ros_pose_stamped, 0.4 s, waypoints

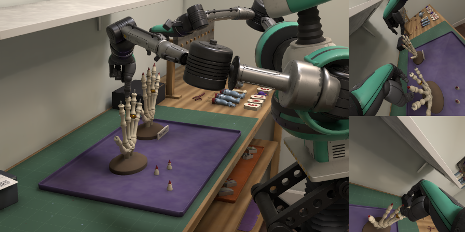R 458 -399 303, 27 -28 -92, 64 -66 39, 11, tips 15 29 124, 15 65 125, 6 44 74, -10 40 66, -21 39 60. L 535 -169 241, 2 -1 -100, 0 100 -1, 16, tips 15 -25 124, 15 -68 125, 7 -43 70, -10 -41 63, -22 -40 56. Base. Camera 489 1299 644, -6 -95 -31, -100 5 3
right_pose: {position: {x: 0.4583, y: -0.3988, z: 0.3025}, orientation: {x: 0.908, y: 0.369, z: 0.075, w: 0.184}}
right_gripper: {position: 0.0108}
right_thumb: {thumb_x: 0.0152, thumb_y: 0.0286, thumb_z: 0.1244}
right_index: {index_x: 0.0149, index_y: 0.0650, index_z: 0.1253}
right_middle: {middle_x: 0.0063, middle_y: 0.0438, middle_z: 0.0742}
right_ring: {ring_x: -0.0101, ring_y: 0.0401, ring_z: 0.0657}
right_little: {little_x: -0.0211, little_y: 0.0390, little_z: 0.0596}
left_pose: {position: {x: 0.5351, y: -0.1692, z: 0.2408}, orientation: {x: 0.000, y: 1.000, z: -0.007, w: 0.010}}
left_gripper: {position: 0.0159}
left_thumb: {thumb_x: 0.0153, thumb_y: -0.0247, thumb_z: 0.1245}
left_index: {index_x: 0.0152, index_y: -0.0682, index_z: 0.1251}
left_middle: {middle_x: 0.0065, middle_y: -0.0431, middle_z: 0.0704}
left_ring: {ring_x: -0.0102, ring_y: -0.0406, ring_z: 0.0625}
left_little: {little_x: -0.0216, little_y: -0.0397, little_z: 0.0564}
base: {forward: 0.0000, left: 0.0000, turn_left: 0.000}

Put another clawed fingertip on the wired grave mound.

right_pose: {position: {x: 0.4583, y: -0.3987, z: 0.3025}, orientation: {x: 0.908, y: 0.369, z: 0.075, w: 0.184}}
right_gripper: {position: 0.0105}
right_thumb: {thumb_x: 0.0153, thumb_y: 0.0282, thumb_z: 0.1244}
right_index: {index_x: 0.0148, index_y: 0.0648, index_z: 0.1253}
right_middle: {middle_x: 0.0062, middle_y: 0.0439, middle_z: 0.0744}
right_ring: {ring_x: -0.0102, ring_y: 0.0399, ring_z: 0.0653}
right_little: {little_x: -0.0207, little_y: 0.0391, little_z: 0.0596}
left_pose: {position: {x: 0.5354, y: -0.1693, z: 0.2616}, orientation: {x: 0.000, y: 1.000, z: -0.007, w: 0.010}}
left_gripper: {position: 0.0157}
left_thumb: {thumb_x: 0.0154, thumb_y: -0.0249, thumb_z: 0.1245}
left_index: {index_x: 0.0150, index_y: -0.0674, index_z: 0.1251}
left_middle: {middle_x: 0.0066, middle_y: -0.0434, middle_z: 0.0740}
left_ring: {ring_x: -0.0102, ring_y: -0.0406, ring_z: 0.0648}
left_little: {little_x: -0.0216, little_y: -0.0397, little_z: 0.0584}
